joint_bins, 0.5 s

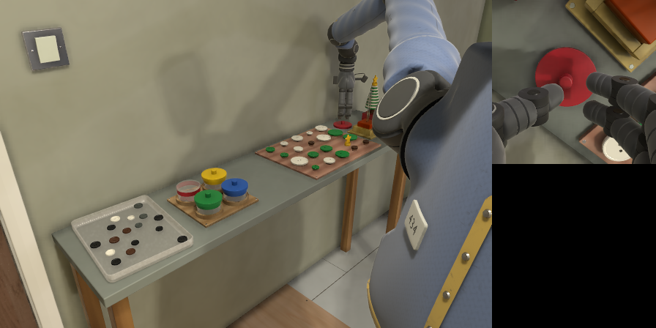R joints 39 118 -99 56 -50 47 -35, -71 -1192 63, -1 0 -100, 19 98 0, 20, tips 0 -22 176, 15 21 178, -15 20 178. Torso joints 552. Base. Camera 387 376 612, -2 -90 -44, -100 4 -3

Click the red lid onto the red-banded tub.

128 128 128 129 128 127 128 33 128 128 128 128 128 128 128 128 128 128 128 128 128
